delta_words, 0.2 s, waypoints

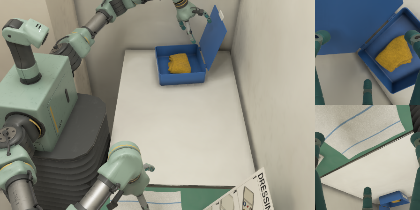R -67 889 530, 6 97 23, -45 -18 87, 142, tips 0 -82 147, 71 41 146, -71 41 147. L 168 824 1318, 45 89 9, -17 19 -97, 130, tips 0 73 147, 63 -36 146, -63 -36 147. Base. Camera 1049, 0 70 71, 100 0 0

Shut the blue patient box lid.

R right 0 tipaway 0t500500500i500500500m500500500 L right 20 up 31 away 2 tipaway 3 cw 5 tipright 9 open 1t500500499i500500500m500500500 B500500500
